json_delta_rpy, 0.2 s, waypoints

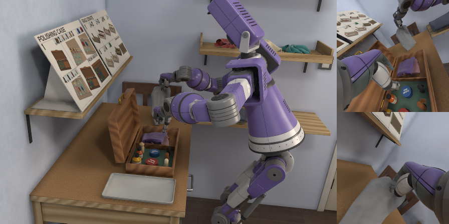R 557 -176 202, 36 -20 -91, 79 -46 41, 0, tips 16 42 122, 16 56 124, 7 45 63, -10 43 56. L 374 234 180, 18 -17 -97, -70 67 -25, 26, tips 15 -19 125, 15 -75 126, 6 -43 75, -10 -40 66. Base. Camera -147 1474 826, 34 -85 -39, -92 -39 5

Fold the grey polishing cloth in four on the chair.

{"right": {"position": {"x": 0.6, "y": 14.8, "z": 21.4}, "rotation": {"roll": -1.2, "pitch": -2.8, "yaw": 6.5}, "thumb": {"thumb_x": 1.7, "thumb_y": 11.9, "thumb_z": -5.1}, "index": {"index_x": 2.2, "index_y": -13.9, "index_z": -5.8}, "middle": {"middle_x": 0.0, "middle_y": 0.1, "middle_z": 0.0}, "ring": {"ring_x": 0.0, "ring_y": -0.5, "ring_z": 0.1}}, "left": {"position": {"x": -6.4, "y": 21.5, "z": 4.0}, "rotation": {"roll": 0.4, "pitch": 0.4, "yaw": -0.5}, "thumb": {"thumb_x": 0.1, "thumb_y": 0.2, "thumb_z": 0.0}, "middle": {"middle_x": 0.0, "middle_y": 0.1, "middle_z": 0.0}, "ring": {"ring_x": 0.0, "ring_y": -0.4, "ring_z": 0.3}}, "base": {"forward": 0.0, "left": -0.1, "turn_left": 0.0}}
